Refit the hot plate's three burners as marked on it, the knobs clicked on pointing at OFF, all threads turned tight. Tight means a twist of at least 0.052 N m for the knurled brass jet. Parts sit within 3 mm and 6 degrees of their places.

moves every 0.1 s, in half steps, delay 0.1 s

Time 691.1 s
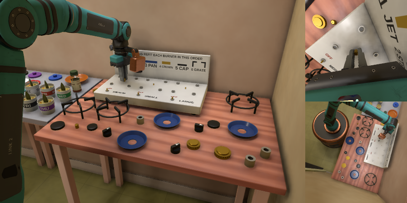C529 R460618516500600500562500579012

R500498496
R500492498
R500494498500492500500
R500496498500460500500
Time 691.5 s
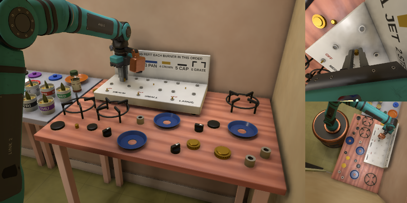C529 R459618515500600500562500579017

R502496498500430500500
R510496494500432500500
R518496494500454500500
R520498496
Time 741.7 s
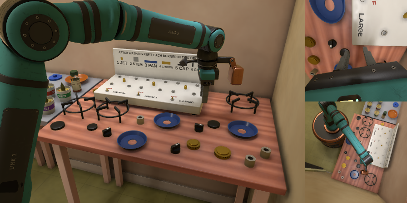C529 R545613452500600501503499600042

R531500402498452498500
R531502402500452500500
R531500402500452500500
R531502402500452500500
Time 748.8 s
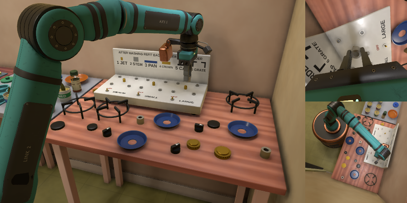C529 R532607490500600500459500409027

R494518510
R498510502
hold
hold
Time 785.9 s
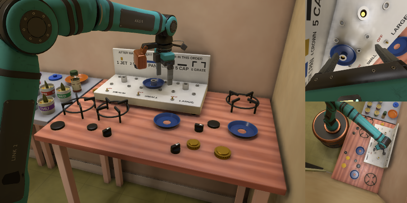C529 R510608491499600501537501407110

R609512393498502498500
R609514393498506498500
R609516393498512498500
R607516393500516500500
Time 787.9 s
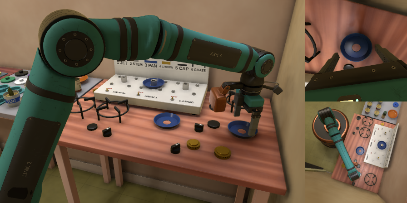C529 R576626427499600500511500401110

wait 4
R496496500
hold
hold
R496500500
R498506500
R496516500
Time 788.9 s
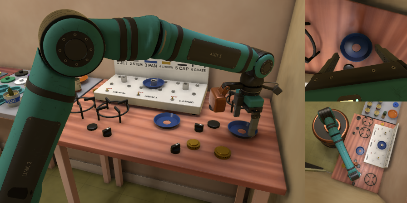C529 R576626427499600500511500401110

R498522500
R498522500
R498516500
hold
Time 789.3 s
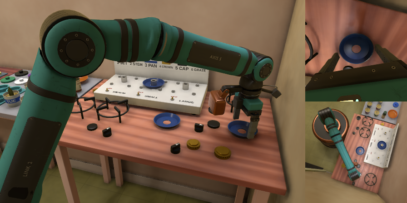C529 R576629427499600500511500401110

R496504500
R498500500
hold
hold
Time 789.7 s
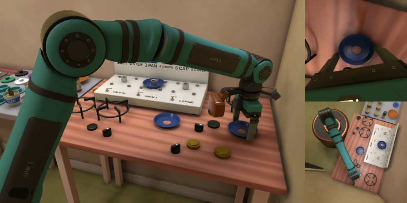C529 R576631427499600500511500401110

hold
R498496500500500498497
hold
R496496500500500500497
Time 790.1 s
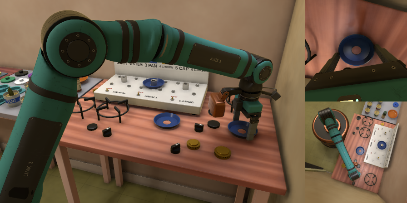C529 R576631427500600500511500401107

hold
R498498500500500500497
hold
R498498498500500500497
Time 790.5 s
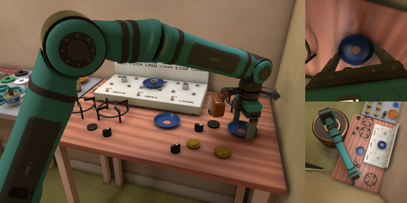C529 R576631427500600500511500401102

hold
R498496498
R498488500
R496476502
R486460516
R474448534500496498500
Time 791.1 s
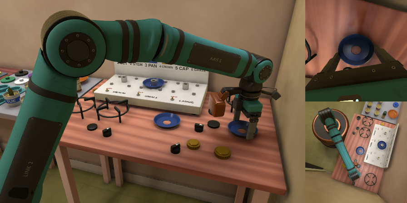C529 R576630427499600500511500401101

R456442562500492498500
R441442586500490498500
R429446602500488500500
R423452610500486500500
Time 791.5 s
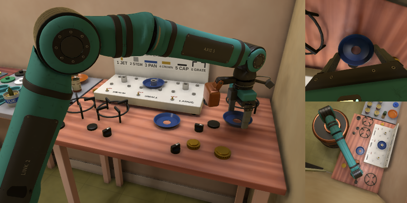C529 R571622434500600500514500401101

R421456612500484500500
R419458614500484500500
R419458614500486500500
R419458614500486500500
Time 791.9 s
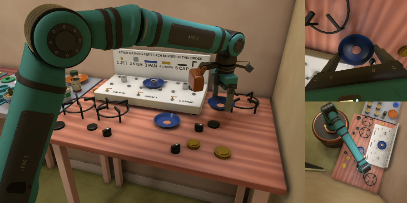C529 R559615452500600500522500402101

R419460614502486500500
R419460614502486500500
R419464614502486500500
R421468612500486502500
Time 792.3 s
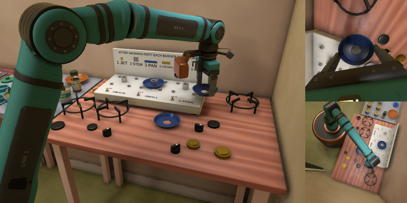C529 R547609470500600500529500404101

R429478602500486502500
R439488588
R454504564502492500500
R470516540
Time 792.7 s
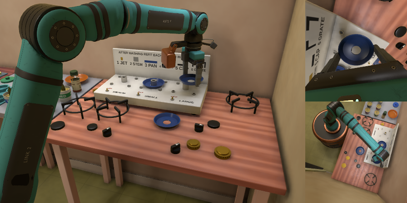C529 R535606487500600499536500407101

R484520520
R492516508500500500500
R496508502
R498502500
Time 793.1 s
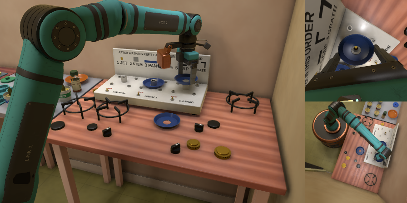C529 R532609492500600500537500407101

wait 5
R500498498
hold
hold
R498500498
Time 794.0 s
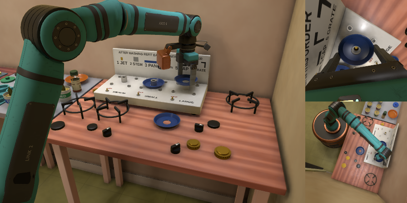C529 R532609492500600500537500407101

R498504498
R498506498
R498508498
R498506498
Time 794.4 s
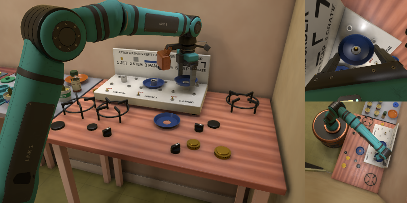C529 R532610492500600500537500407101

R498506498
R498506498
R498508498
R498512498
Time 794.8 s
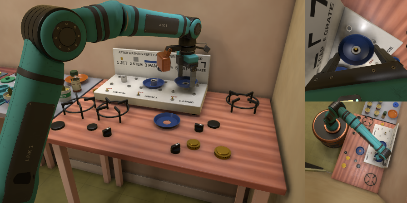C529 R532612492500600500537500407101

R498514500
R498518500
R500518500
R500520498
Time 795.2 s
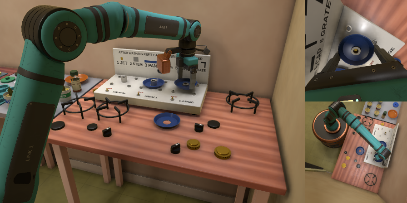C529 R532614492500600500537500407101

R500518498
R498514498
R498510500
hold
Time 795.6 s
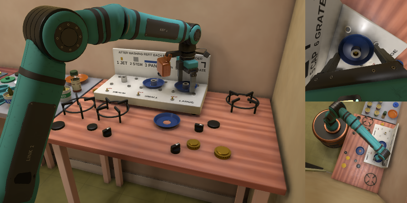C529 R532617492500600500537500407101

hold
R498502500500500500509
hold
hold
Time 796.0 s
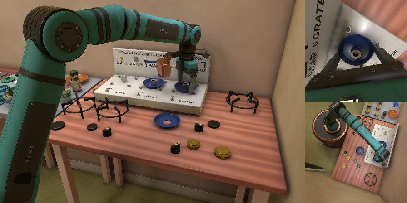C529 R532618492500600500537500407105

hold
R498494498
R498484496
R496472492
R486460470
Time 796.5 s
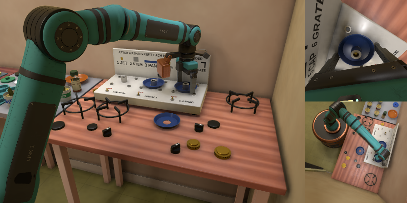C529 R532618492500600500537500407110

R474454446
R459454414
R447456390
R441464374
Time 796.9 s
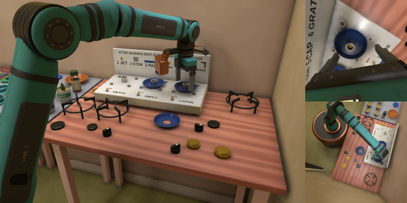C529 R529612485500600500537500407110

R437470368500502500500
R435480366
R435494366
R439518372
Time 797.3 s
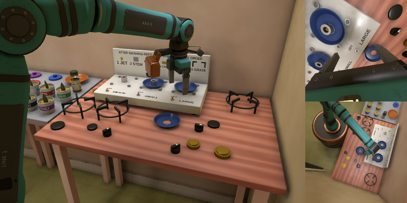C529 R519607466500600500537500407110

R443544384
R457568412
R470580438
R482576466
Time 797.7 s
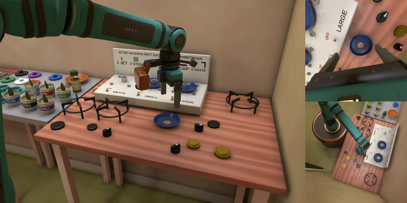C529 R511613447500600501536500407110

R492562484
R496542494
R498524498
R498512498
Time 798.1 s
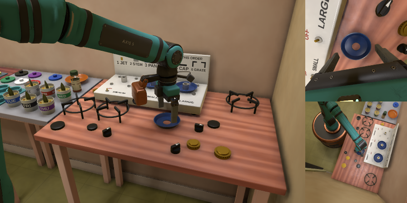C529 R509624443500600500537500407110

hold
hold
hold
hold
R498502500
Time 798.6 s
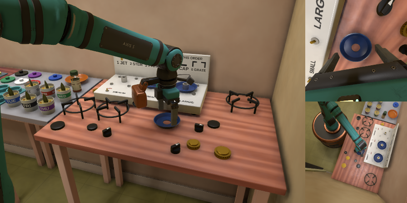C529 R509626443500600500536500407110

R498508500
R498518500
R498524500
R500524500
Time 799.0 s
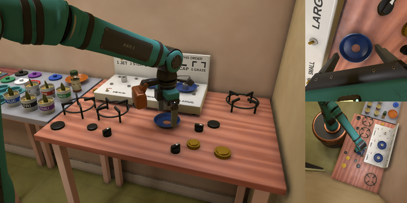C529 R509627443500600500536500407110

R500518500
R500510498
R498504498
hold
